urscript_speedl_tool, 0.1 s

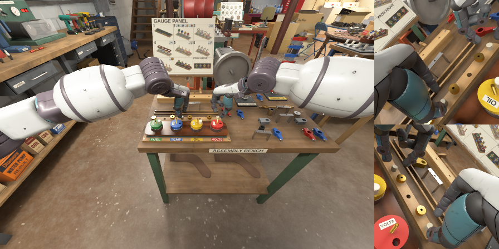R 149 392 508, -3 100 6, -57 -6 82, 11, tips 22 35 153, 23 80 155, 9 54 93. L -24 390 508, 2 100 5, -42 6 -91, 11, tips 21 -36 154, 23 -80 155, 9 -54 92. Base. Head 0 43. Camera 449, 0 68 73, 100 0 0

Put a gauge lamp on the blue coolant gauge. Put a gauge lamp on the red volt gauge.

speedl(in_tool([-0.001, -0.003, 0.027, 0.04, 0.03, -0.04]), a=5) # right
rq_move(230) # right
set_thumb([0.000, 0.000, 0.000]) # right
set_index([0.000, 0.000, 0.000]) # right
set_middle([0.000, 0.000, 0.000]) # right
speedl(in_tool([0.000, 0.002, 0.034, -0.02, 0.01, 0.05]), a=5) # left
rq_move(232) # left
set_thumb([0.000, 0.000, 0.000]) # left
set_index([0.000, 0.000, 0.000]) # left
set_middle([0.000, 0.000, 0.000]) # left
set_base([0.000, 0.000, 0.00])
set_head([0.00, 0.00])
